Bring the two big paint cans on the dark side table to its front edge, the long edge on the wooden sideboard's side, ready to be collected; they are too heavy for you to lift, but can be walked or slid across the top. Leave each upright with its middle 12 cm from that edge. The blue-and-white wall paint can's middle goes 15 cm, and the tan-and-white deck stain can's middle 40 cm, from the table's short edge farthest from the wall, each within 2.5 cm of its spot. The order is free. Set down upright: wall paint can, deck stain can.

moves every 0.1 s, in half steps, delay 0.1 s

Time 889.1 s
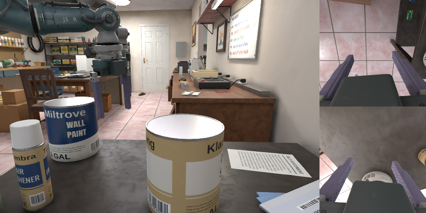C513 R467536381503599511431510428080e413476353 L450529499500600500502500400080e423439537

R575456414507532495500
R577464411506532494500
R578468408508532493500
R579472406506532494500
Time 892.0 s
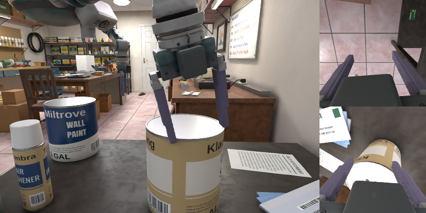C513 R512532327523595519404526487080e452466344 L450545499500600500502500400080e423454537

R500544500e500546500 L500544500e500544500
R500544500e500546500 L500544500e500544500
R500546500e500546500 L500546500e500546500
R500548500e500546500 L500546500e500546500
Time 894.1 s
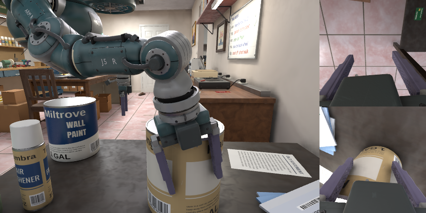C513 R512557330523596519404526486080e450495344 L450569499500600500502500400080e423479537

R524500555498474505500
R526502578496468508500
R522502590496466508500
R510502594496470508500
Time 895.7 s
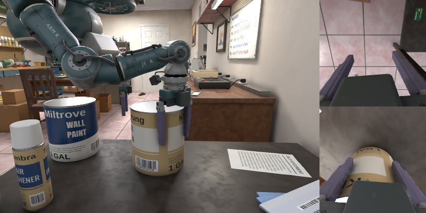C513 R505557381500600505421503439080e452506364 L450569498500600500502500400080e423479537

R448504580500492506500
R454502567504494505500
R461502557503494503500
R475502537
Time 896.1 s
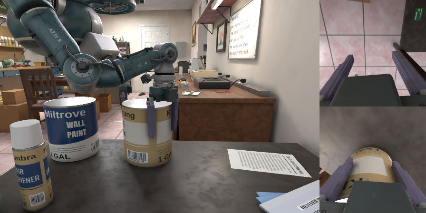C513 R497557393497600503424500435080e450510369 L450569498500600500502500400080e423479537

hold
hold
hold
hold
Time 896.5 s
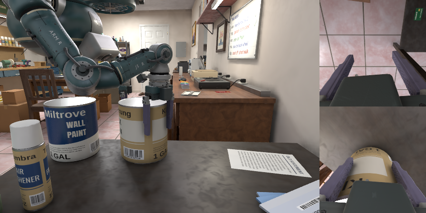C513 R495557397497600503425500434080e449511371 L450569498500600500502500400080e423479537

R507500491
R518498479
R534488458
R545478448
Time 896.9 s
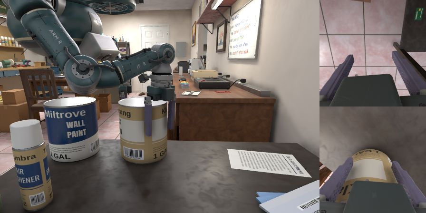C513 R497557395496600504425500434080e450510370 L450569499500600500502500400080e423479537

R550462444
R547452447
R538454457
R525466470
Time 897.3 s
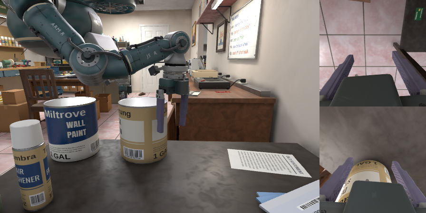C513 R506549385496600504425500434080e456504366 L450569499500600500502500400080e423479537

R512482485
hold
hold
hold
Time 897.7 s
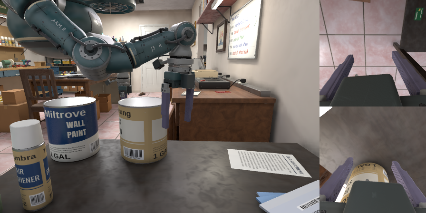C513 R508546382496600504425500434080e459500365 L450569499500600500502500400080e423479537

hold
hold
hold
hold
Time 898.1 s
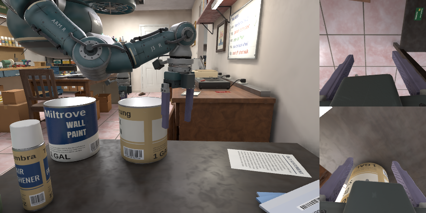C513 R508546382496600504425500434080e459501365 L450569499500600500502500400080e423479537

hold
hold
hold
hold
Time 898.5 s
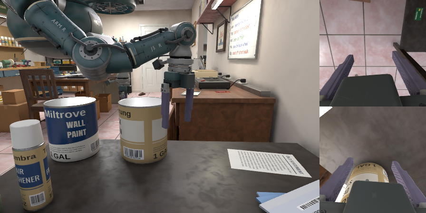C513 R508546382496600504425500434080e459501365 L450569499500600500502500400080e423479537

done
